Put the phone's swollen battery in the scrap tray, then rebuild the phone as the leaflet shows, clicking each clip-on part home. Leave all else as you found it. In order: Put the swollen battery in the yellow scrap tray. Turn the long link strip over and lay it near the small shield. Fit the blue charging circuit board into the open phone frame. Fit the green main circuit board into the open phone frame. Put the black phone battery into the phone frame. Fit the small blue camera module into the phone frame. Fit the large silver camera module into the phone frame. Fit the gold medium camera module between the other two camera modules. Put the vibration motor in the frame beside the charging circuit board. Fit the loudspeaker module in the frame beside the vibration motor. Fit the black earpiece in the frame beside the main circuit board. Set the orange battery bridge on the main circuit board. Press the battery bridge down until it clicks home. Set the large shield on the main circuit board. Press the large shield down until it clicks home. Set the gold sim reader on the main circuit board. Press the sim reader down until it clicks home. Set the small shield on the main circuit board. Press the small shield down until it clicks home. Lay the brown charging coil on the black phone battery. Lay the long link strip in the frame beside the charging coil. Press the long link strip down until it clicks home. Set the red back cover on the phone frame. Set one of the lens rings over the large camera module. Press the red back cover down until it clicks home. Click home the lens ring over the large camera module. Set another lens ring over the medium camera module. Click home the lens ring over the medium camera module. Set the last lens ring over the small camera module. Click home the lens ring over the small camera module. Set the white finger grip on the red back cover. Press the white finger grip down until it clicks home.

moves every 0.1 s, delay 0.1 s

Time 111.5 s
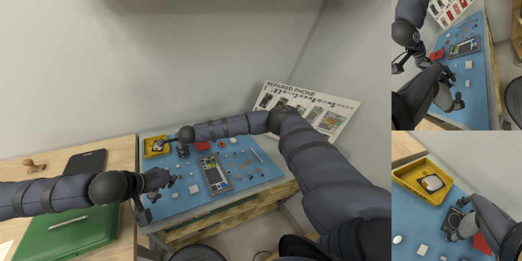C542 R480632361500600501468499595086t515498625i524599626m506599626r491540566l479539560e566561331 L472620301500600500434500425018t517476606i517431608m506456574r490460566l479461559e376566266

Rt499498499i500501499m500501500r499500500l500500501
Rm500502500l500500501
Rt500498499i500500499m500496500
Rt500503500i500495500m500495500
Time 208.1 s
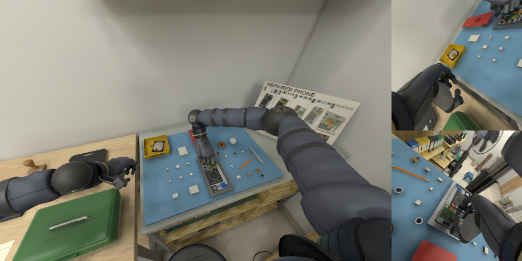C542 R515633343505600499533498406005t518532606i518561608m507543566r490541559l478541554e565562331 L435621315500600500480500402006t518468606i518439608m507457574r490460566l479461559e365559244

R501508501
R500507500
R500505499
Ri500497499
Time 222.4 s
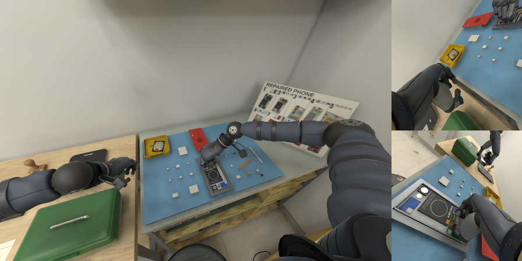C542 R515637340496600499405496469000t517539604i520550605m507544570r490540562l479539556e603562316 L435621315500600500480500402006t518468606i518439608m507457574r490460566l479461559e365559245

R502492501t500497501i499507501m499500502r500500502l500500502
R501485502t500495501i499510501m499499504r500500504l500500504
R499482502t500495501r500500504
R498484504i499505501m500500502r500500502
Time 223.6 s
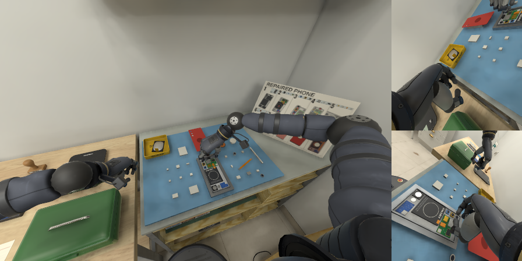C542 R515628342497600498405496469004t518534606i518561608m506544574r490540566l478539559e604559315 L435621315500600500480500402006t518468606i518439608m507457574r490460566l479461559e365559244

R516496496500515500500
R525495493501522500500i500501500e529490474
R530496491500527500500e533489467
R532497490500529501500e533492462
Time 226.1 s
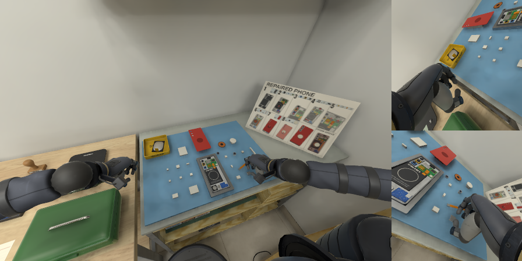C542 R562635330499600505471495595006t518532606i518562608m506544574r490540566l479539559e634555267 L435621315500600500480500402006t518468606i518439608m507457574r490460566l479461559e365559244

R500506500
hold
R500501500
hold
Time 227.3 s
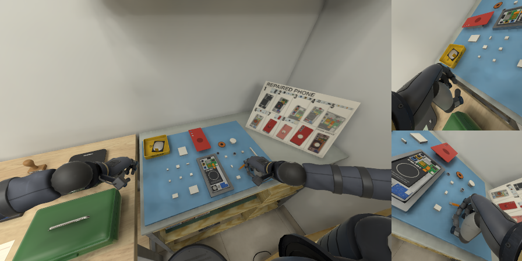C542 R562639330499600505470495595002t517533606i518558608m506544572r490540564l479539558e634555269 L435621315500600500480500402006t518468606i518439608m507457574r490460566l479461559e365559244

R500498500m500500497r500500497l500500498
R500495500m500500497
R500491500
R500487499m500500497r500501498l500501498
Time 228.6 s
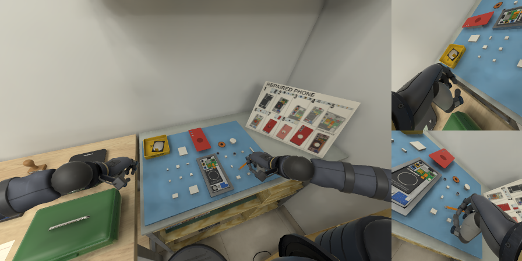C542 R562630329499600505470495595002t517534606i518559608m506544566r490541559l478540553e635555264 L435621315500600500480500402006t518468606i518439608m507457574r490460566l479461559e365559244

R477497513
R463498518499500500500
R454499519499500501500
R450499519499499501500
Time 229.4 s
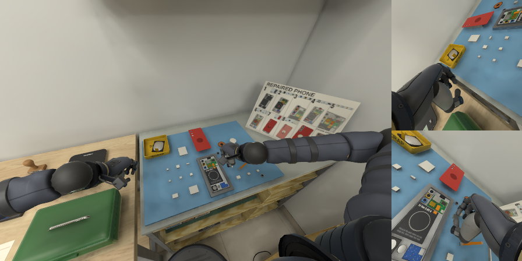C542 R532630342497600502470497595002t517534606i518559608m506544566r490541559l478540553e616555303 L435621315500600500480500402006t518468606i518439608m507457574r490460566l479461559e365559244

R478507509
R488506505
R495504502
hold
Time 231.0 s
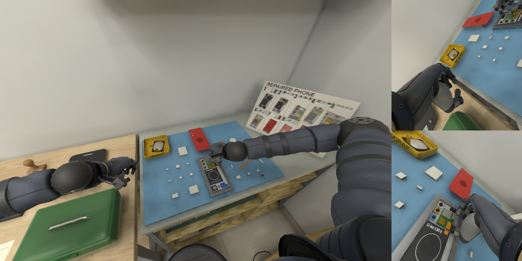C542 R522637347496600501467498595002t517533607i518558607m506544566r490542559l478540553e607559313 L435620315500600500480500402006t518468606i518439608m507457574r490460566l479461559e365559244

Rt500498500i500502500
hold
Ri500502500m500500501r500500501l500500501
Ri500502500
R501498500
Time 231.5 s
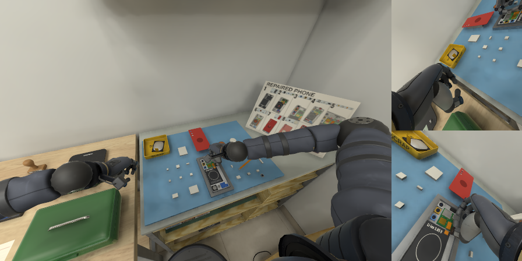C542 R522637347496600501467498595005t517532606i518560607m506544567r490542560l478540554e607559313 L435620315500600500480500402006t518468606i518439608m507457574r490460566l479461559e365559244

R501495500t501504500i500497501m500500508r500499506l501499505
R500495500501500498500t500505500
R499496499502500497500i500495500m500500506
R499498499502500498500t500503500i500495500
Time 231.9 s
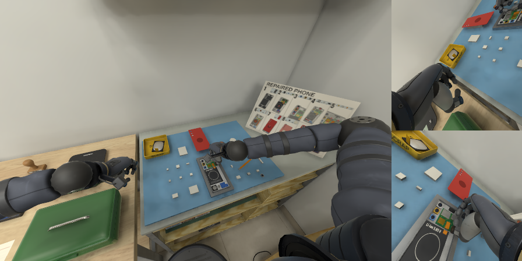C542 R522635347497600502467498594001t517535607i518558608m506543574r490541565l479539559e607558313 L435620315500600500480500402006t518468606i518439608m507457574r490460566l479461559e365559244

Ri500495500l500500501
R500501500i500495500
R500502500t500502500
R500503500t500503500i500497499
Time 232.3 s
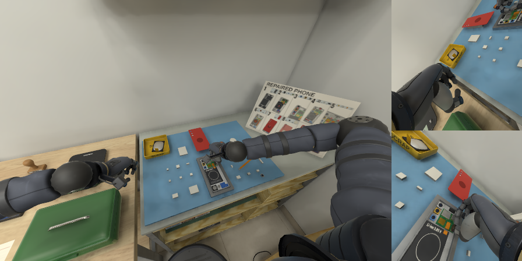C542 R522635347499600503467497594000t517537607i519553608m506543574r490541566l479539560e606558313 L435620315500600500480500402006t518468606i518439608m507457574r490460566l479461559e365559244

R500504500t500504500
R500506500t500505500
R501508500t500501499i500498499m500500499l500500499
R501511500t501502498i501496498m500500497r500500497l500500497e498501502
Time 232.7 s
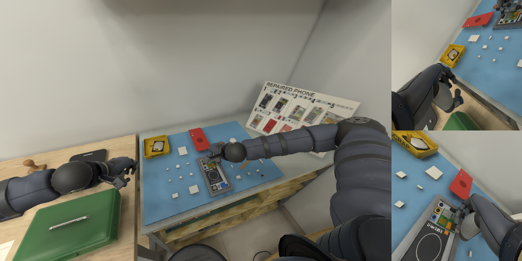C542 R522636347498600503467496594000t517540607i519552608m506543574r490541566l479539560e606559314 L435620315500600500480500402006t518468606i518439608m507457574r490460566l479461559e365559244

R501514500
R501514499m500500497
Rm500500497r500500497l501501498
R501509498
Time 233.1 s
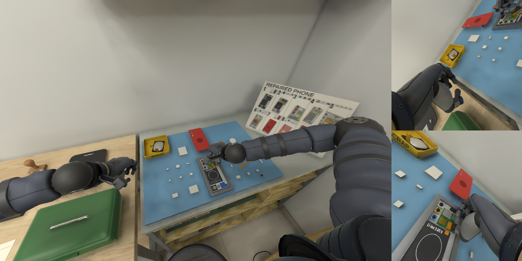C542 R521638348498600505468495594000t517539604i520551605m506544571r490541563l479539557e605559315 L435621315500600500480500402006t518468606i518439608m507457574r490460566l479461559e365559245

R501504498i500498501m500500498
R501498498t500501501i499501501m500499500r499500500
R501491499t500497501i499506501m500500502r500500502l500500502
R502485500t500494501i499509501m500500505r500498503l500499504
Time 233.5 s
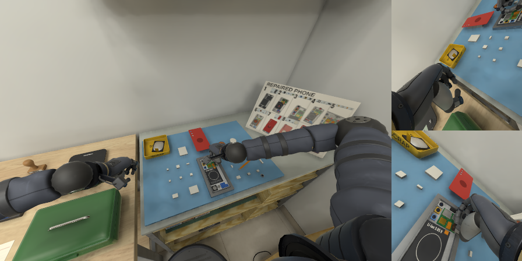C542 R522636346499600503467497595000t517539606i519551607m506543569r490541561l479540555e606559313 L435621315500600500480500402006t518468606i518439608m507457574r490460566l479461559e365559244

R503482501i499508501r500499503
R504484501
R505487502m500500501r500501502l500500501
R505492502
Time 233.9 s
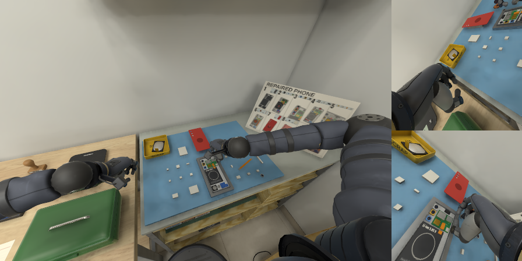C542 R523630347498600503467496594003t517534606i518560608m506543574r490539564l479539559e608556312 L435621315500600500480500402006t518468606i518439608m507457574r490460566l479461559e365559244

R503495501
hold
hold
R500500500
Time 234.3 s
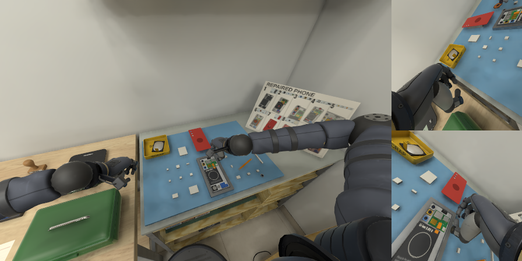C542 R524628348499600503467497594003t517534606i518560608m506543574r490540566l479539560e609555310 L435621315500600500480500402006t518468606i518439608m507457574r490460566l479461559e365559244

hold
R498500500
R489502502501501500500
R480504505502501500500e480502517
R482509505502500501500e482504514
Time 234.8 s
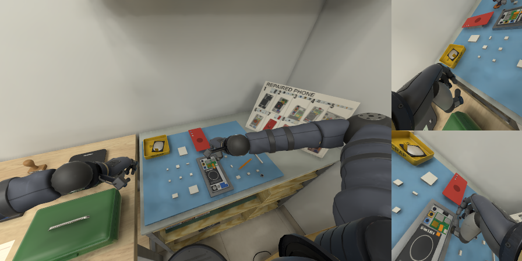C542 R521628348499600504468496595003t517533606i518560608m506543574r490540566l479539560e607555312 L435621315500600500480500402006t518468606i518439608m507457574r490460566l479461559e365559244

R490512503502500501500
R497511500
R499507499
R500508500
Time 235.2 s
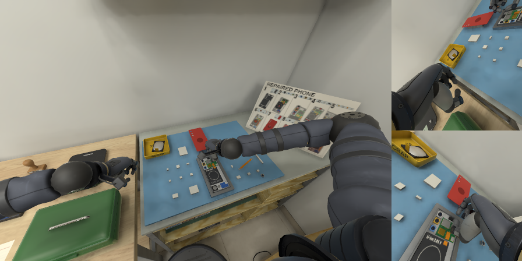C542 R518632349498600506468494595003t518533606i518560608m506543574r490540566l479539560e603557316 L436621315500600500480500402006t518468606i518439608m507457574r490460566l479461559e365559244

R500510500
R500510500
R500507500
hold
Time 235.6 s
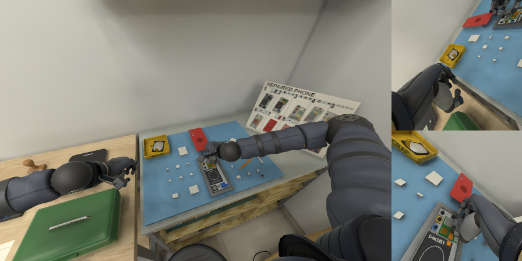C542 R517636349498600506468494595003t517533606i518560608m506543574r490540566l479539560e602559316 L435620315500600500480500402006t518468606i518439608m507457574r490460566l479461559e365559244

R501502499
R501502498
R501501497
R501502496t500499501
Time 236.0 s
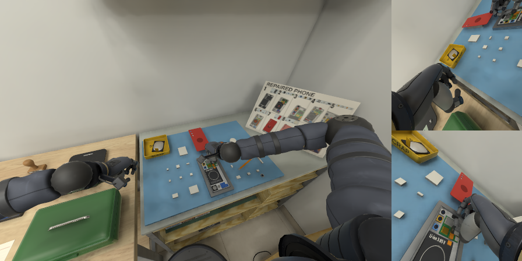C542 R517637349498600506468493595003t518534606i518561608m506543574r490540566l479539560e602560317 L435620315500600500480500402006t518468606i518439608m507457574r490460566l479461559e365559244

R502502495
hold
Ri500497499
R501501498t500499501i500496499
R501500499i500495499
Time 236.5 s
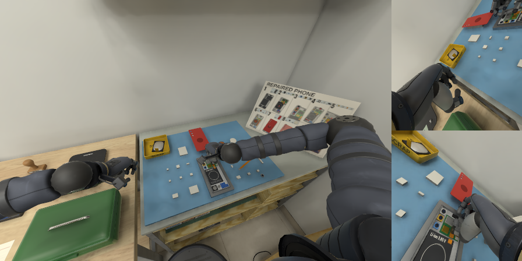C542 R518636348497600507468493595005t518534606i518564609m506543574r490540566l479539560e602560316 L435621315500600500480500402006t518468606i518439608m507457574r490460566l479461559e365559244

R501497499i501495498
R501494499i501495498
R502488500t500500499i500499499
R503485500i500501500e503489498
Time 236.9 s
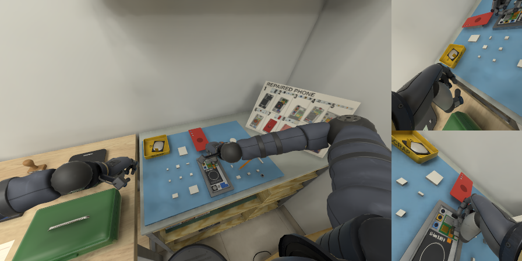C542 R518635348498600506468493595003t517533607i518559607m506543574r490540566l479539560e602559316 L435620315500600500480500402006t518468606i518439608m507457574r490460566l479461559e365559244

R504485501i500502501
R506487502
R505490502
R502494501
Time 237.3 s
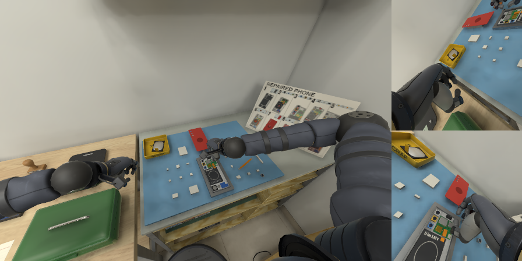C542 R520629349498600506468493595004t517533606i518560608m506543574r490540566l479539560e605555314 L435620315500600500480500402006t518468606i518439608m507457574r490460566l479461559e365559244

hold
hold
hold
R507499509t500492501i499509500
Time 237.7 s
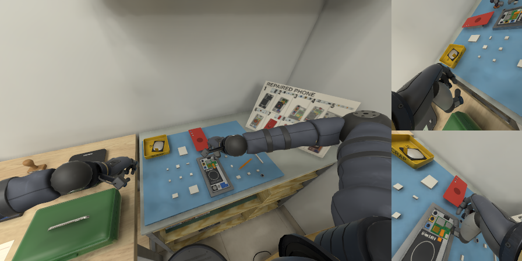C542 R520627349498600506468493595004t517533606i518560608m506543574r490540566l479539560e606554314 L435620315500600500480500402006t518468606i518439608m507457574r490460566l479461559e365559244

R514497520t499487500i498516500
R520498530498500499500t498487501
R524500537t499491501
R524502537498500499500t499496500
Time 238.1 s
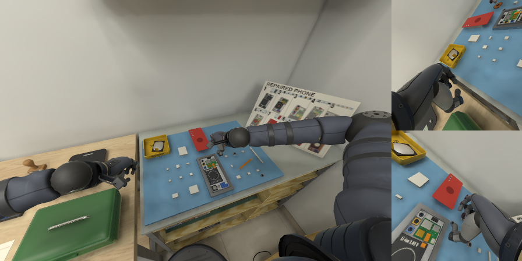C542 R526627359499600504468495595024t516520607i517575608m506543574r490540566l479539560e608553312 L435620315500600500480500402006t518468606i518439608m507457574r490460566l479461559e365559244

R522505533e500495499
R517507525499500500500
R511508517
R506508509
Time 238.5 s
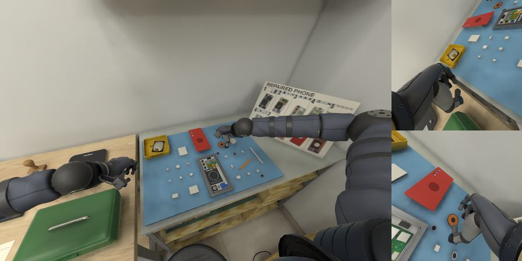C542 R535630371499600502468498595027t516518607i516576608m506543574r490540566l479539560e609552311 L435621315500600500480500402006t518468606i518439608m507457574r490460566l479461559e365559244

R502505504
R501502501
hold
hold
hold
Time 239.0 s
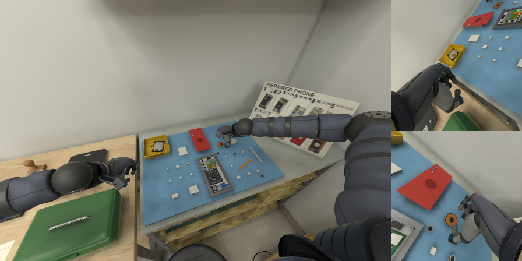C542 R536632373499600502468498595027t516518607i516576608m506543574r490540566l479539560e609553311 L435621315500600500480500402006t518468606i518439608m507457574r490460566l479461559e365559244

R500507500499501499500
R501514501
R501516501
R501514500
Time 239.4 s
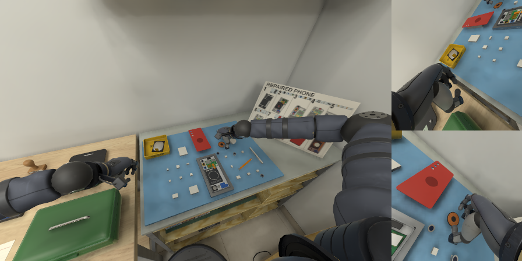C542 R536636374500600501469499595027t516518607i516576608m506543574r490540566l479539560e608554312 L435621315500600500480500402006t518468606i518439608m507457574r490460566l479461559e365559244

R500510499
R500506500
hold
R500501500
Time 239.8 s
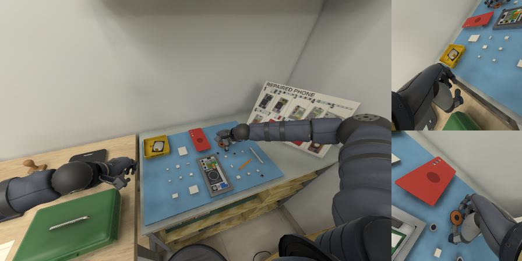C542 R536639374500600501469499595027t516518607i516576608m506543574r490540566l479539560e607556313 L435621315500600500480500402006t518468606i518439608m507457574r490460566l479461559e365559244

Rt501504500i500496500
Rt501505500i500495500
Ri500495500
Rt500501500
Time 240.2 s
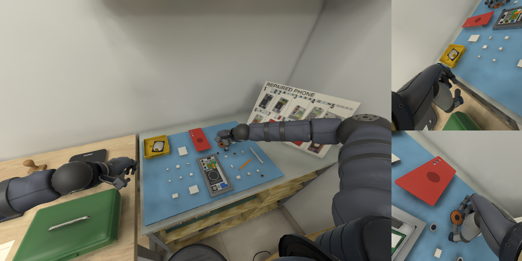C542 R536639374500600501469499595022t516521607i516573608m506543574r490540566l479539560e607556313 L435621315500600500480500402006t518468606i518439608m507457574r490460566l479461559e365559244

Rt500500499i501498499l500500499
Rt500501499i501497498m500500497r500500497l500500497
Rt500502499i501496498
Rt500503499i500497499m500500497
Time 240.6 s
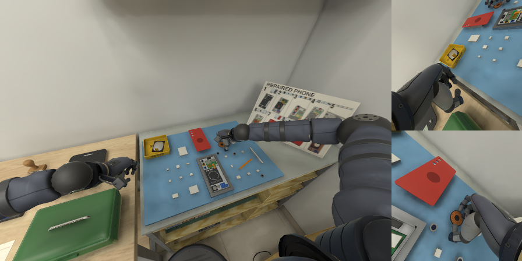C542 R536639373500600501469499595022t516521606i517572607m506543572r490540564l479539558e607556312 L435621315500600500480500402006t518468606i518439608m507457574r490460566l479461559e365559244

Rt500502500i500497500m500500497r500500497l501501498
R500497500m500500497
R500493500r500501498l500501498
R500489500
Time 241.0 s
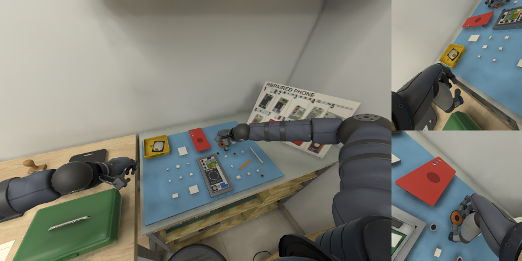C542 R536639373500600501469499595021t517521607i517572608m507543569r491540561l479540555e607556312 L435621315500600500480500402006t518468606i518439608m507457574r490460566l479461559e365559244

R500486500
R500486499
R500488499
R500491500
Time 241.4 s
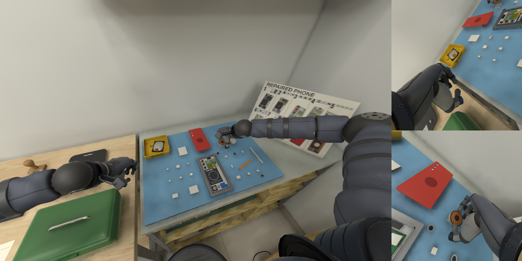C542 R536633373500600501469499595021t517521607i517572608m507543568r491541560l479540555e608554311 L435621315500600500480500402006t518468606i518439608m507457574r490460566l479461559e365559244

R500494501
hold
hold
hold
R495499486501494500500e504497497
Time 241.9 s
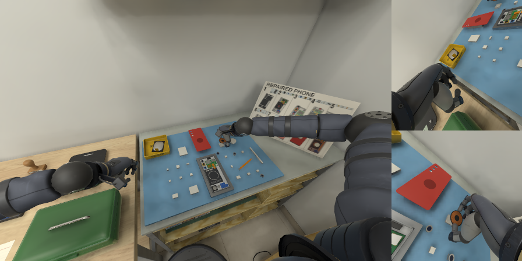C542 R536631373500600501469499595021t517521607i517572608m507543568r491541560l479540555e609553311 L435621315500600500480500402006t518468606i518439608m507457574r490460566l479461559e365559244

R489497471501487499500e508495493 Le500500500
R485497457500480499500e512496488
R481497448500475499500e513498487
R480499444501473499500e510499489
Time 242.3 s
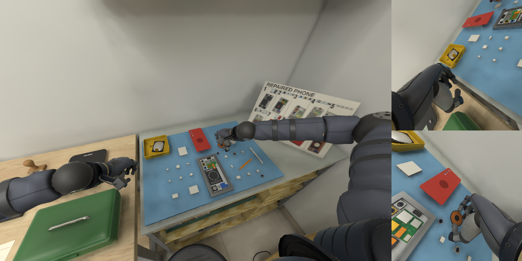C542 R533631365501600503457498590021t517521607i517572608m507543568r491541560l479540555e612552308 L435621315500600500480500402006t518468606i518439608m507457574r490460566l479461559e365559244

R479500444501473499500e508499492
R481503447500475499500e504498496
R483505453500478499500
R487506464500482499500
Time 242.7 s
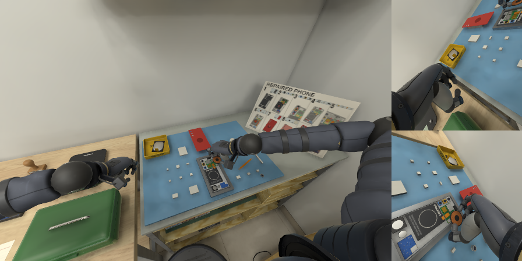C542 R524630339501600505423498563021t517521607i517572608m507543568r491541560l479540555e615551305 L435621315500600500480500402006t518468606i518439608m507457574r490460566l479461559e365559244

R491507474500487500500
R494506484500492500500
R497505492500496500500
R499502498500498500500
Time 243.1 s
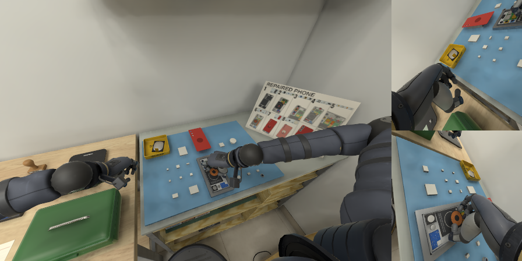C542 R520633327501600505411498546021t517521607i517572608m507543568r491541560l479540555e614552306 L435621315500600500480500402006t518468606i518439608m507457574r490460566l479461559e365559244

R500501500
R500500500
hold
hold
R501503500
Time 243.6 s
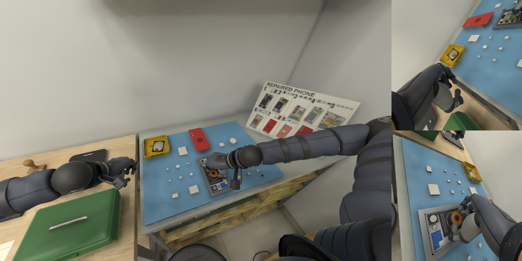C542 R519633326501600506410498544021t517521607i517572608m507543568r491541560l479540555e614553306 L435621315500600500480500402006t518468606i518439608m507457574r490460566l479461559e365559244

R501507500501500500500
R501508500
R500506500
R500504500
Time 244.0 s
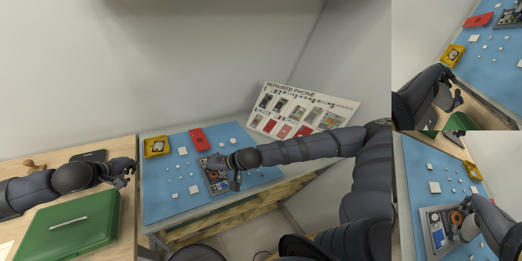C542 R520636326501600506410498544021t517521607i517572608m507543568r491541560l479540555e614554306 L435621315500600500480500402006t518468606i518439608m507457574r490460566l479461559e365559244

R500502500t500501499i500498499
R500501500t500501500i500499500
Rt500499500i500501500
Rt500497500i500502500
Ri500503500
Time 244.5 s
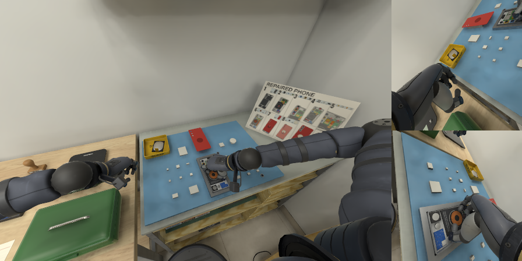C542 R520637326501600506410498544021t516521607i517572608m507543568r491541560l479540555e614555306 L435621315500600500480500402006t518468606i518439608m507457574r490460566l479461559e365559244

hold
R500500500
R500498500
R500494500
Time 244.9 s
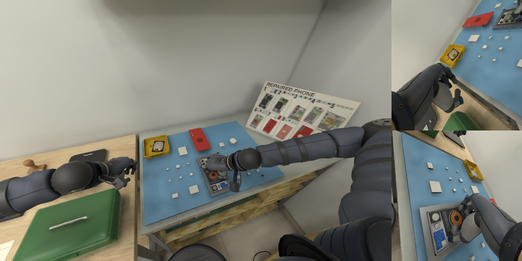C542 R520637326501600506410498544025t516518606i517574608m507543568r491541560l479540555e614555306 L435621315500600500480500402006t518468606i518439608m507457574r490460566l479461559e365559244

R501488501m500500502r500500502l500500501
R502484503t500501500m500500504l500499503
R502485505m500500505r499500503l501498503
R502487505l501499503
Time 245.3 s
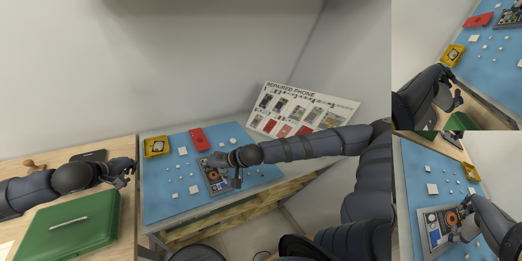C542 R520631327501600506410498544025t516519606i517575608m507543571r491541562l478540556e615552305 L435621315500600500480500402006t518468606i518439608m507457574r490460566l479461559e365559244

R502491504m500500502r500500502l500500502
R502495503r500500502e504502496
Rl500500501
Rm500500501
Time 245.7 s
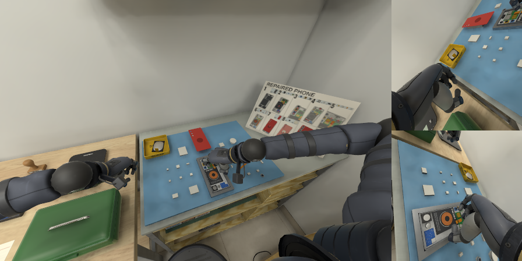C542 R521628329501600506410498544024t516519606i517575608m507543574r490541565l478539559e616551303 L435621315500600500480500402006t518468606i518439608m507457574r490460566l479461559e365559244

Rr500500501
hold
R502499501500501500500t500503500i500496500
R514496506500504501500t501511500i501488500
R529494512499507501500i501488500
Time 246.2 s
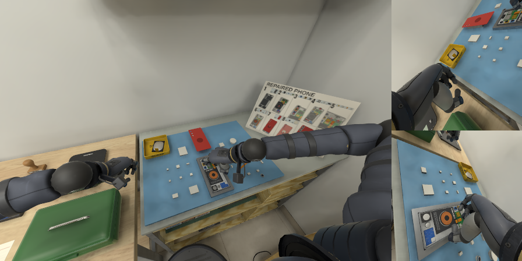C542 R522628329501600506411498545022t516521606i517573608m506543574r490541566l479539559e617551303 L435621315500600500480500402006t518468606i518439608m507457574r490460566l479461559e365559244

R545495519499511501500t501508500i501493500
R557497525499514502500t500505500i500495500
R562501527499515502500t500499500i500499500
R562504527499515502500t500496499i501496499m500500498r500500498l500500499
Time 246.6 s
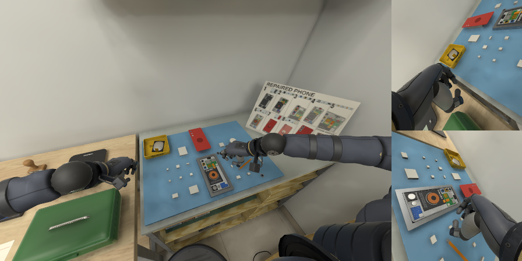C542 R539626337499600505419497558007t517531607i518563608m507543574r490541566l479539559e627552288 L435621315500600500480500402006t518468606i518439608m507457574r490460566l479461559e365559244

R557506525499514502500t500501500i500499500m500501500r500499500l501500500
R550509522500512502500
R539511517500510501500m500500501r500500501l500500501
R528511511500507500500t500500499i500499499
